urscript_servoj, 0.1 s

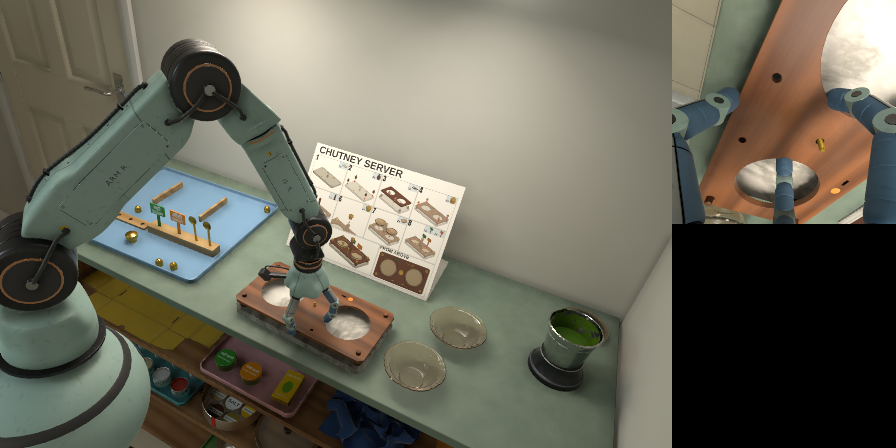R joints 36 37 113 8 26 -40, 363 -270 44, 1 0 -100, 100 -4 1, 82, tips 0 -50 146, 42 25 146, -41 24 146. Torso joints 308. Base. Camera -316 -653 831, 74 36 -56, 48 -88 7
servoj([0.6220, 0.6516, 1.9654, 0.1361, 0.4478, -0.6981])
rq_move(109)
set_thumb([0.000, -0.050, 0.146])
set_index([0.042, 0.025, 0.146])
set_middle([-0.041, 0.024, 0.146])
set_torso([0.308])
set_base([0.000, 0.000, 0.0000])

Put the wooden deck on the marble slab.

servoj([0.6233, 0.6507, 1.9668, 0.1428, 0.4466, -0.7050])
rq_move(135)
set_thumb([0.000, -0.051, 0.146])
set_index([0.043, 0.025, 0.146])
set_middle([-0.042, 0.024, 0.146])
